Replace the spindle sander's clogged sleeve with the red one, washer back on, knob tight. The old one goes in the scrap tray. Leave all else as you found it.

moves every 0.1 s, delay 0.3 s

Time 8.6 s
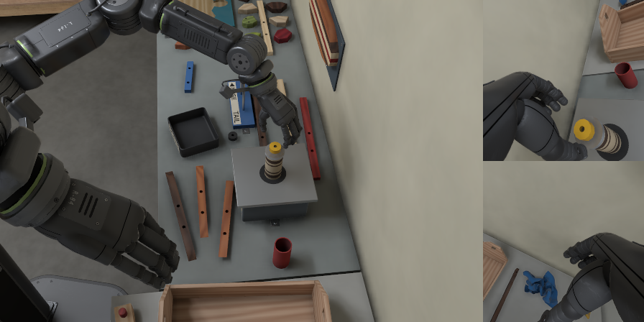C553 R467618313500600500599500485080t513490603i518589604m503590605r489590602l476588586e379612308 L516723438499600500424500565054t512493605i518427606m503427605r490426602l477425592e432668482

L498499499500501500500
hold
hold
hold
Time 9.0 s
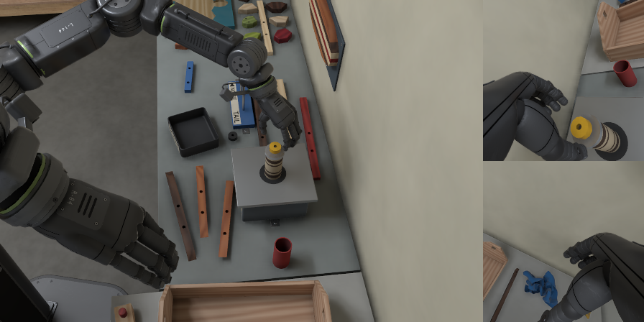C553 R467618313500600500599500485080t513490603i518589604m503590605r489590602l476588586e379612308 L517723438500600500424500565054t512493605i518427606m503427605r490426602l477425592e432668482

L499507499t500495500i500504500m500506500r500506500l500505500
L500516499t500490500i500509500m500511500r500511500l500510500
L500521499t500489500i500510500m500512500r500512500l500510500
L499519499t500489500i500511500m500512500r500512500l500510499
Lt500490500i500513500m500512500r500512500l500510500
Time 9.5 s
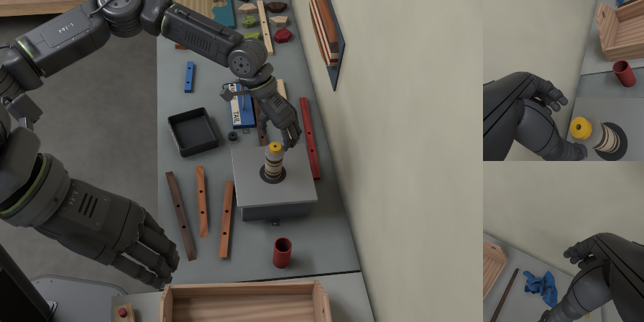C553 R467618313500600500599500485080t513490603i518589604m503590605r489590602l476588586e379612308 L517724438500600500424500565049t512491605i518429606m503430605r490429602l477429592e432669482

L498505500t500490500i500507500m500505500r500505500l500510500
Lt500501500i500507500m500505500r500505500l500505500
Lt502487496i500508497m500504498r500505500l500505500
Lt503474489i499516494m500508496
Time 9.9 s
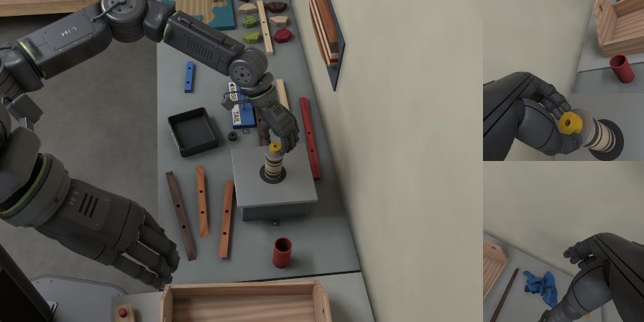C553 R467618313500600500599500485080t513490603i518589604m503590605r489590602l476588586e379612308 L517730437500600500424500565023t512479605i518443606m503445606r490445602l477442592e433672481

Lt505463482i499521491m500511495
Lt504468485i499518493m501509496
Lt505470487i499519493m501510496r500501500l500502500
L499499499i499520493m501511496
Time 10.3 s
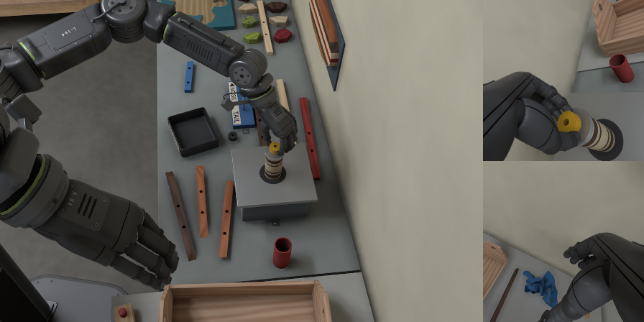C553 R467618313500600500599500485080t513490603i518589604m503590605r489590602l476588586e379612308 L517731438500600500424500565019t512477604i518444605m503446605r490450602l477448592e433672482

Lt505470486i499521492l500501500
hold
Lt505467484i497522492
Lm500512495
hold
Lt505468485m501511496
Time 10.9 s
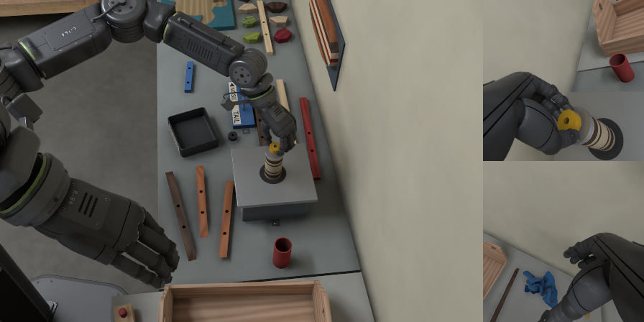C553 R467618313500600500599500485080t513490603i518589604m503590605r489590602l476588586e379612308 L517731438500600500424500565018t512476604i520444606m503446605r490451602l477450592e433672482

Lt504469486i501521492
Lt503471487m502509496
Lt502472488i501520493
L498499499500495500500t501473489i500519493m501508497
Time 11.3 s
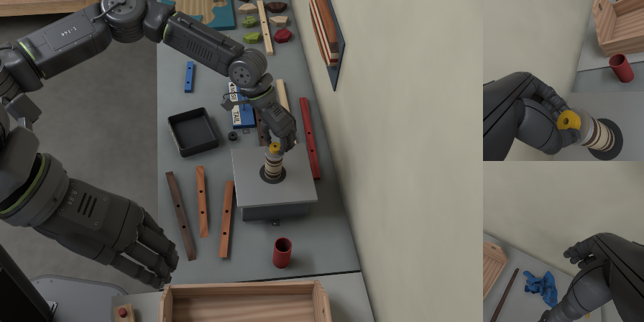C553 R467618313500600500599500485080t513490603i518589604m503590605r489590602l476588586e379612308 L517731438500600500424500565018t514476604i516444606m502446605r490451602l477450592e433672481

L498499499500486500500
L498499499500474500500
L498499499500463500500e500488498
L499499499500456500500t502474489i499518493m500509496e501491496
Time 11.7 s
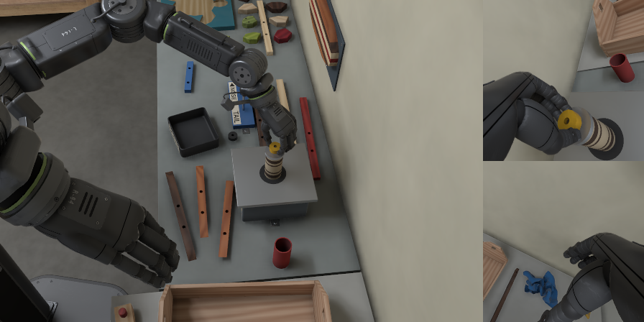C553 R467618313500600500599500485080t513490603i518589604m503590605r489590602l476588586e379612308 L517731438500600500422500563019t513476604i518444606m504446605r490451602l477450592e432671482

L499499499500452500500e505497492
L500499499500451499500
L499499499501451499500t505471487i498519493m501511496
L499499500501454499500t506468486i498520493
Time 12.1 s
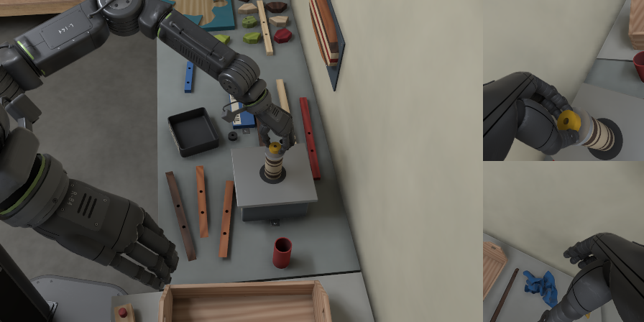C553 R467618313500600500599500485080t513490603i518589604m503590605r489590602l476588586e379612308 L517731437499600500403499526019t511476604i519445606m503445605r490451602l477450592e432667481

L499499500500458500500t507467484i498520492m501512495
L499499500500468500500t507467485m500512495
L499499500500481500500t507468485
hold
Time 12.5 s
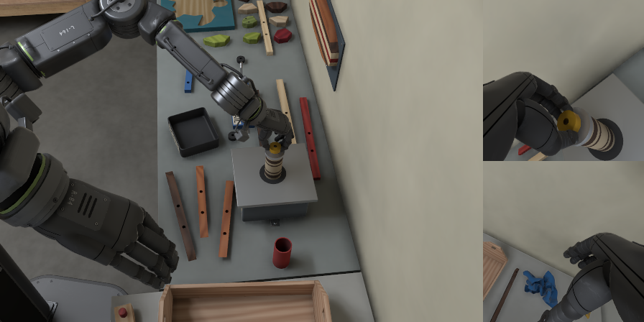C553 R467618313500600500599500485080t513490603i518589604m503590605r489590602l476588586e379612308 L517731437500600500404500471018t510476604i519445606m504445605r490451602l477450592e436665474

Lt507469486i497519493m500510496
hold
Lt505470487i498519493
hold
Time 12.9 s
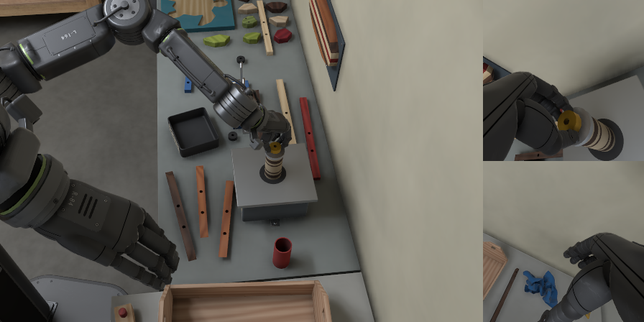C553 R467618313500600500599500485080t513490603i518589604m503590605r489590602l476588586e379612308 L517731437500600500413500451018t512477604i519445605m503446605r490451602l477450592e438665471

Lt502471488i501519493m501508497
hold
hold
Lt501472489
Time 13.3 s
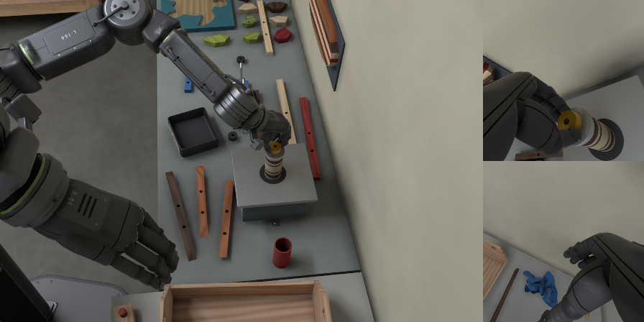C553 R467618313500600500599500485080t513490603i518589604m503590605r489590602l476588586e379612308 L517731437500600500413500451018t514477604i516444606m502447605r490451602l477450592e438665471

L499499499t501473489
Li499518493
hold
hold
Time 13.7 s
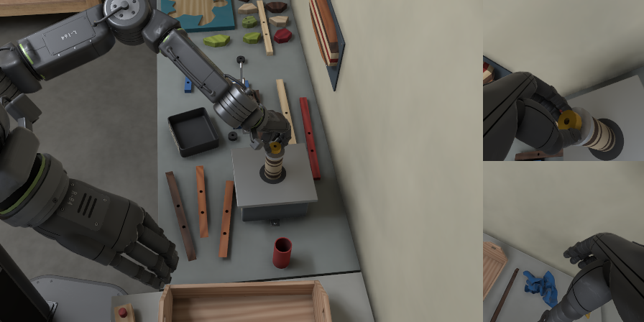C553 R467618313500600500599500485080t513490603i518589604m503590605r489590602l476588586e379612308 L517730437500600500413500451018t514477604i518444606m503447605r490451602l477450592e438665471

L506498497500501500500t501486496i500509497m501504498
L514497494500503500500t501500500i501500500m500501500
L522497497500504500500t501500500i501499500m500499500r500499500l500499500
L526498503500504499500t502498499i500496501m500498500r500498500l500498500
L523500514500504499500t500497499i500496501m500497500r500497500l500497500
